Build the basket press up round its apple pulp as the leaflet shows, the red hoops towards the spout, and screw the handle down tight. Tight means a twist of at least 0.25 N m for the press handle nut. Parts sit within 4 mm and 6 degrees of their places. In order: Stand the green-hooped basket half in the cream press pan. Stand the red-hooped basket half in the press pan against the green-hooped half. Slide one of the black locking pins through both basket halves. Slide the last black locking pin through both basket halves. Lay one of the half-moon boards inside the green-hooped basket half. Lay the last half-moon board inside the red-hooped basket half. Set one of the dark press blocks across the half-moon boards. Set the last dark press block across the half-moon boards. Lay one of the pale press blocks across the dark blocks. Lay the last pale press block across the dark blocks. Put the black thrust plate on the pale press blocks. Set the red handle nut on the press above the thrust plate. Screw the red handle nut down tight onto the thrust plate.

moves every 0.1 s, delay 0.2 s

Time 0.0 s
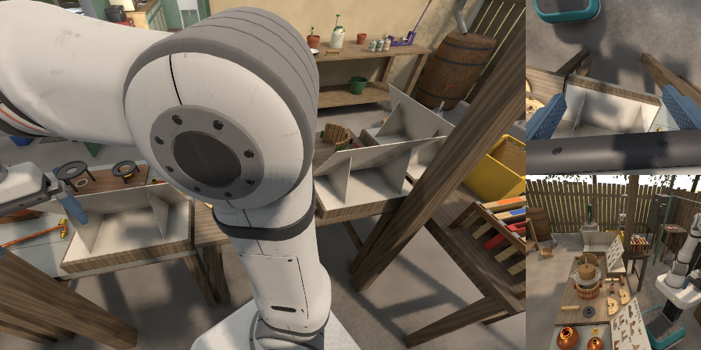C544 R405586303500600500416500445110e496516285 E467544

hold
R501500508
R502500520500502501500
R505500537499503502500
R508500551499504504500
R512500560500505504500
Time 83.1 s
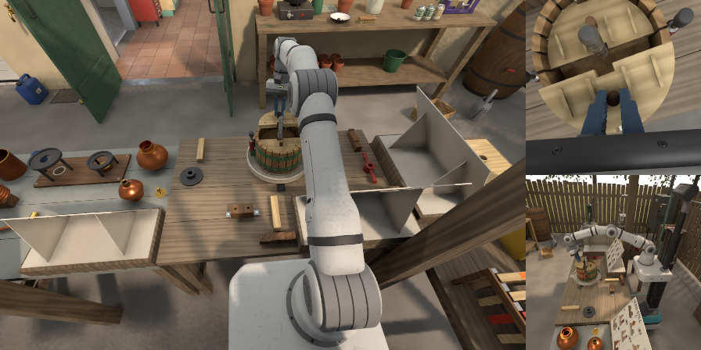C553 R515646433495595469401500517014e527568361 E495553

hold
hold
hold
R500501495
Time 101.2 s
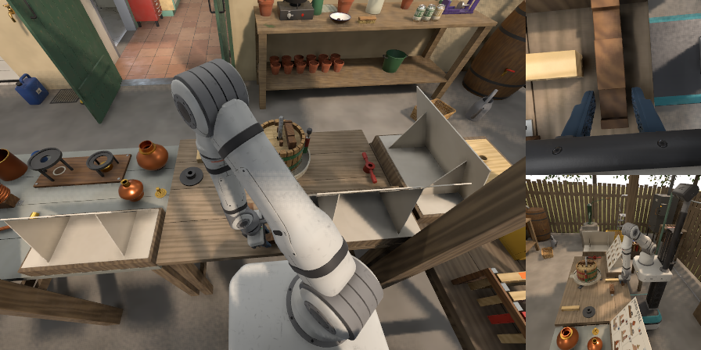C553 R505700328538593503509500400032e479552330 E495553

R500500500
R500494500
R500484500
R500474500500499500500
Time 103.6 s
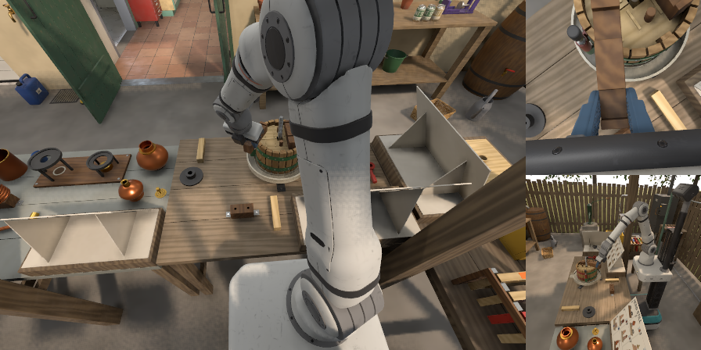C553 R492637394514593534593500462027e516521310 E495553

R528494534501477499500
R521510526501478500500
R513526516501480500500
R507534508501485500500
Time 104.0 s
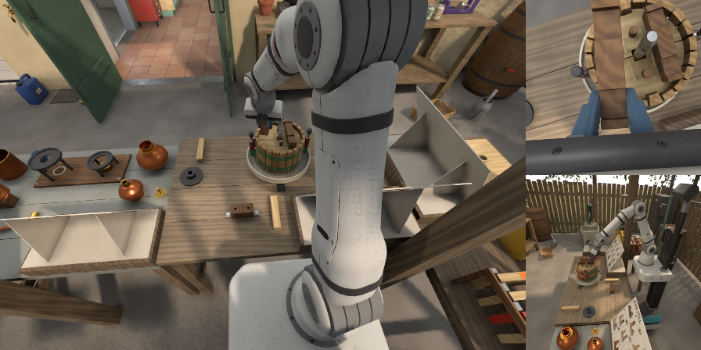C553 R503634408502593537600500493027e522522315 E495553

R505532502500491499500
R505525500500496500500
R505520500500498500500
R505515500
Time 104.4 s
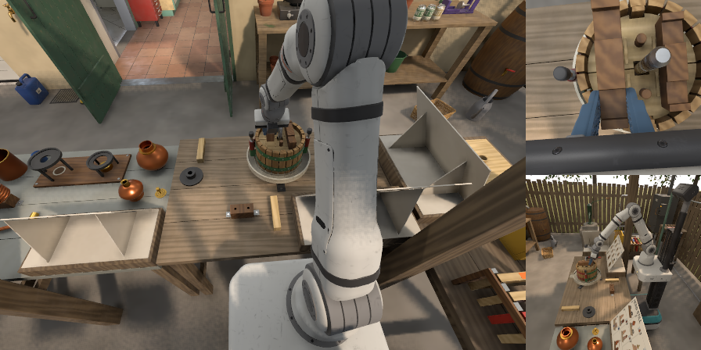C553 R506647410497593537600500508027e523527323 E495553

hold
hold
hold
hold
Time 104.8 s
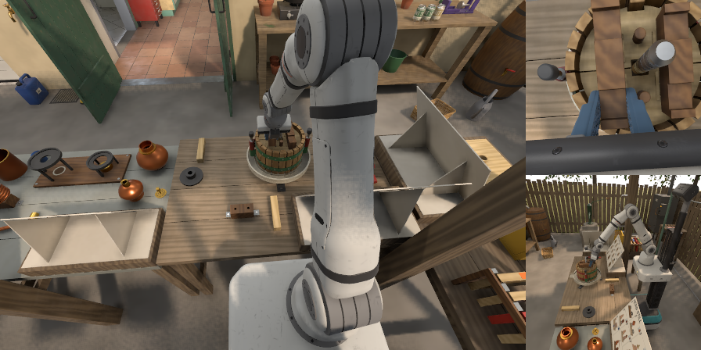C553 R507651410497593537600500509027e523528326 E495553

R499506500501500500500
R499511500501500501500
R500512500501500501500
R500509500
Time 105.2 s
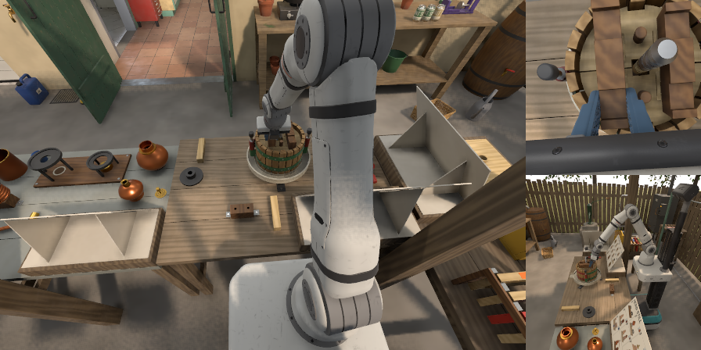C553 R507653410496593537600500509027e523529327 E495553

R500508499
R500506500
R500504500
R500501500
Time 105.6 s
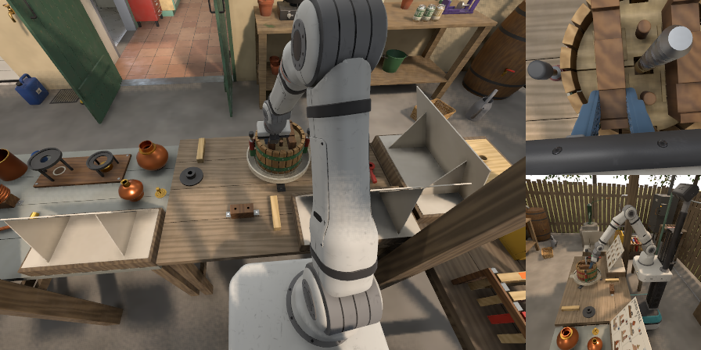C553 R507657410496593538600501509027e523531329 E495553

hold
hold
R500501500500500500510
hold
hold
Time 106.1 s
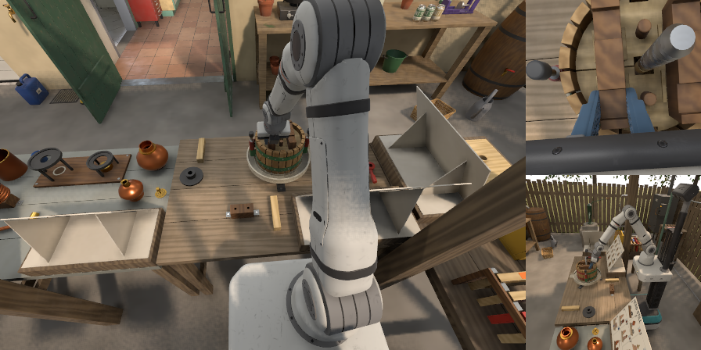C553 R507657410496593538600501509027e522531329 E495553

hold
R501494497
R501485494
R501476490
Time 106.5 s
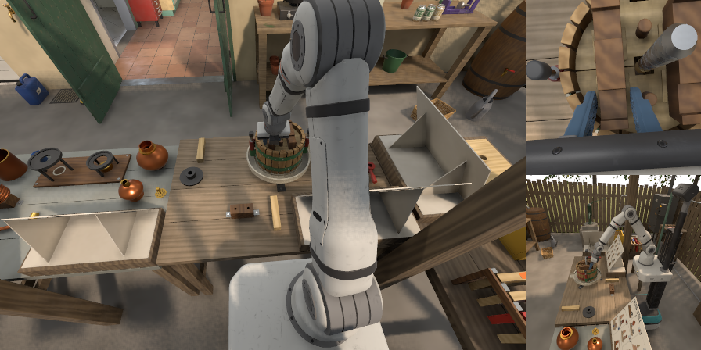C553 R507657410496593538600501509037e523531329 E495553

R501472488
R501471490
R500472494501500500500
R494478496
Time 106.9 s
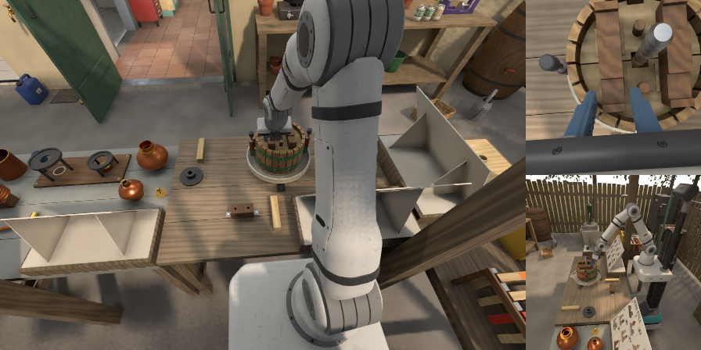C553 R507647406496592538600501509037e524525320 E495553

R484489497501500501500
R470502498502500501500
R457514497503499502500
R449522496503499502500
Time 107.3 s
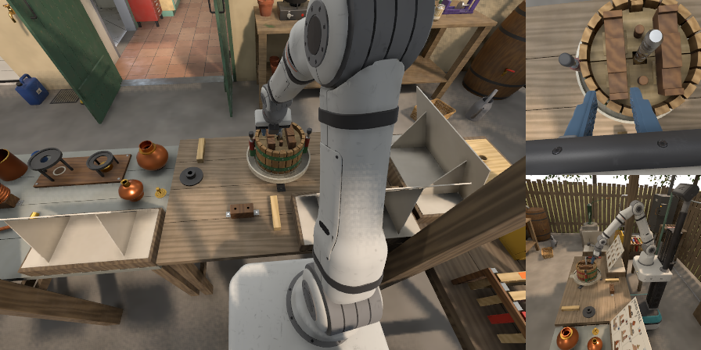C553 R505640404496592539600501509037e524522315 E495553

R445527496502500502500
R444529500503500502500
R445530504503500502500
R446531509503500501500
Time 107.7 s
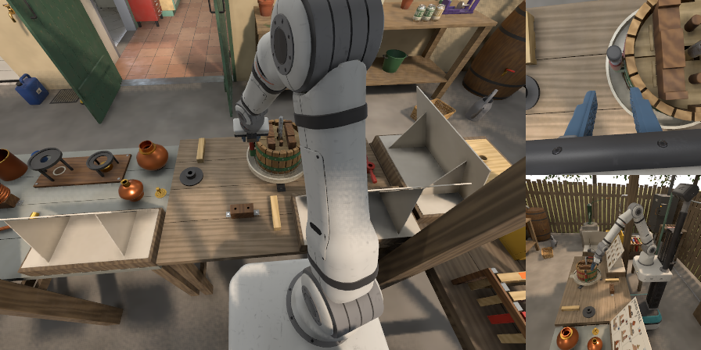C553 R482650403493590543600503509037e511529322 E495553

R448531515503500501500
R449531519503500500500
R450530522504500500500
R451529525504500500500
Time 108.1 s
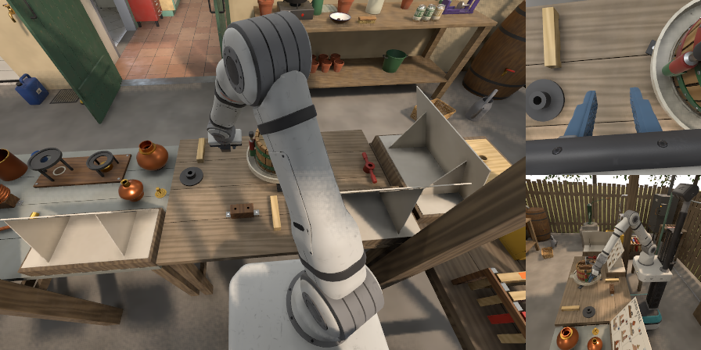C553 R460663407492588546599504510037e495541331 E495553

R452529527504501500500
R455528528503501499500
R458527528503501499500
R465522524503500499500
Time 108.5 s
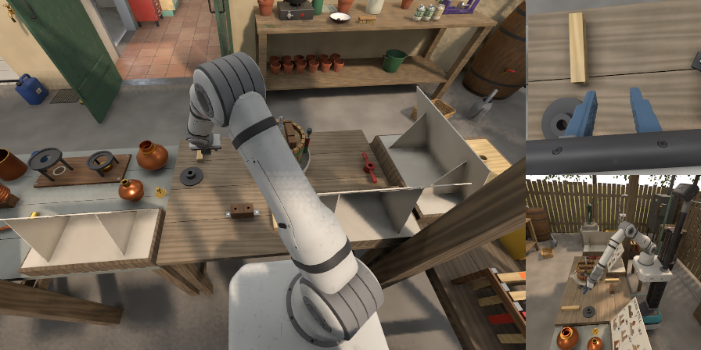C553 R439676417494586551600502509037e481559338 E495553

R475515518
R486508511502500500500
R495503506
hold
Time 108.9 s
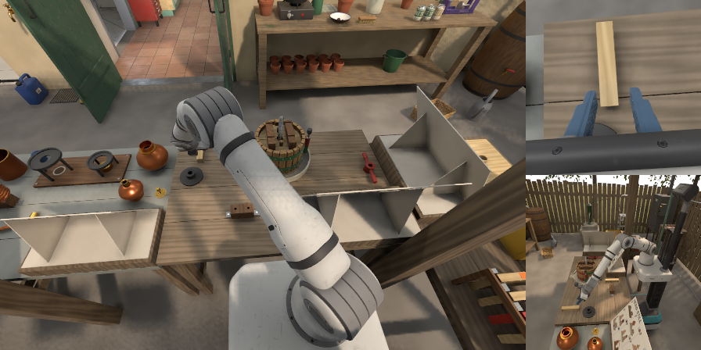C553 R426684426495585553600500509037e475573342 E495553

R500499500
hold
hold
R500508506500500500509
R499517512
